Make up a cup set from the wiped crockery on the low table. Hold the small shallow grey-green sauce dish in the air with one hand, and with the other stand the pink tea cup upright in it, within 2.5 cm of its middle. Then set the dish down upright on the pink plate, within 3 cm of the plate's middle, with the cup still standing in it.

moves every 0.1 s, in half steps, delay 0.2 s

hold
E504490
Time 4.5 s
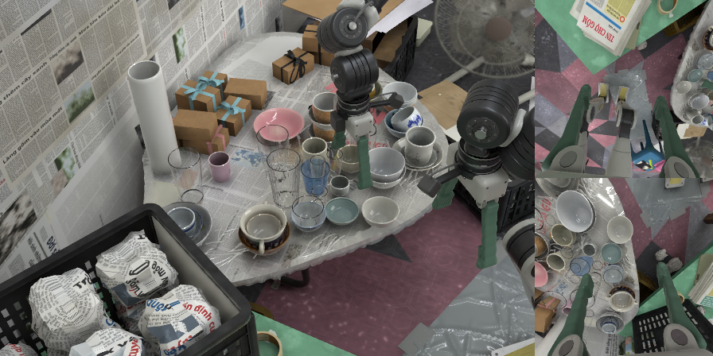C545 R527771521500600500534500406124e570660571 L565727432500600500466500594124e631688380

E514469
E524447
E528440
E521455
hold
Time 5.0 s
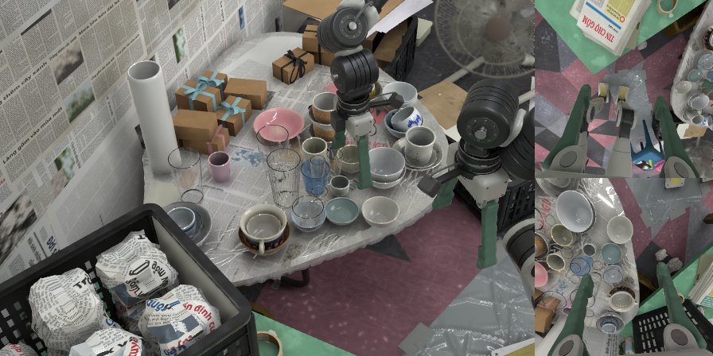C545 R527771521500600500534500406124e570660571 L565727432500600500466500594124e631688380

hold
hold
hold
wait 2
R495500504502490499500 L489506500501506508497
R489498510504480501496 L479512501504514516492
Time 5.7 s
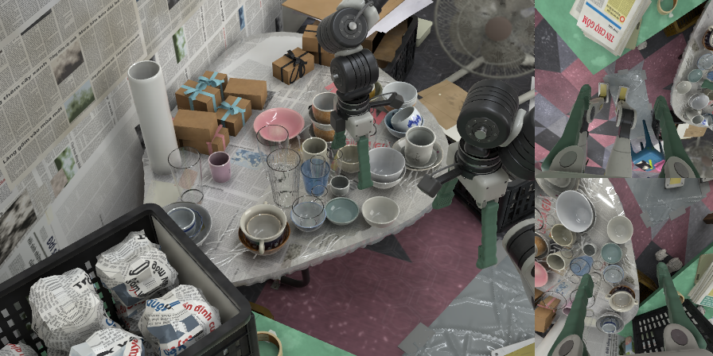C545 R527771521500600500534500406124e570660571 L565727432500600500466500594124e631688380

R482496515507472502500 L472518499505518519500
R483496519509466501494 L466522500504522524488
R481498518511464500500 L462522501506524528500
R479498518510464498500 L462522501506524530495
R478496516508464499500 L464522500506522528500
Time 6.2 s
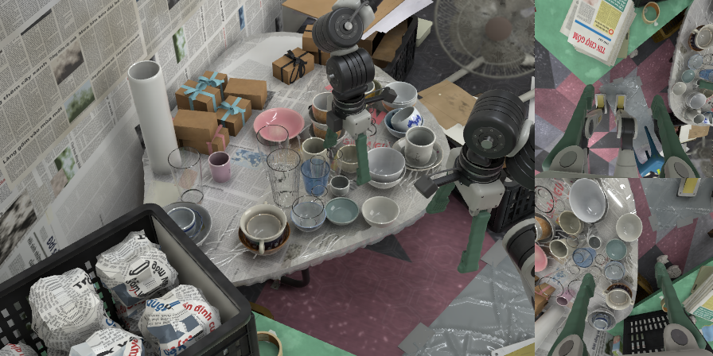C545 R524771524499600504552504415117e567659571 L559730432487599504478494597112e635689376

R480496520509464501495 L464522500506522528495
R479496518509466501500 L463522503506524528500
R481496518509466501500 L465522502506524528495
R479496518509464501500 L464520500506524530500
R481498518509464501495 L464520500506524530495
